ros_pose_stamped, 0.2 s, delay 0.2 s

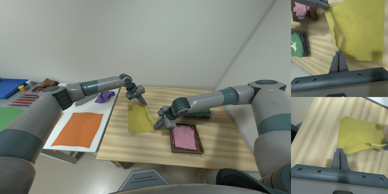R 423 -110 47, 8 40 -91, 100 1 9, 1. L 616 -59 62, -7 -47 -88, -4 89 -46, 2. Base. Camera 136 -10 658, 68 -8 -73, -11 -99 0
right_pose: {position: {x: 0.4235, y: -0.1097, z: 0.0472}, orientation: {x: -0.682, y: -0.700, z: -0.175, w: 0.116}}
right_gripper: {position: 0.0014}
left_pose: {position: {x: 0.6163, y: -0.0592, z: 0.0624}, orientation: {x: 0.013, y: -0.970, z: 0.239, w: 0.040}}
left_gripper: {position: 0.0023}
base: {forward: 0.0000, left: 0.0000, turn_left: 0.000}

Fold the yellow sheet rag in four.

right_pose: {position: {x: 0.4237, y: -0.1107, z: 0.0464}, orientation: {x: -0.682, y: -0.700, z: -0.178, w: 0.119}}
right_gripper: {position: 0.0025}
left_pose: {position: {x: 0.6155, y: -0.0592, z: 0.0613}, orientation: {x: 0.013, y: -0.970, z: 0.240, w: 0.040}}
left_gripper: {position: 0.0031}
base: {forward: 0.0002, left: 0.0000, turn_left: 0.001}
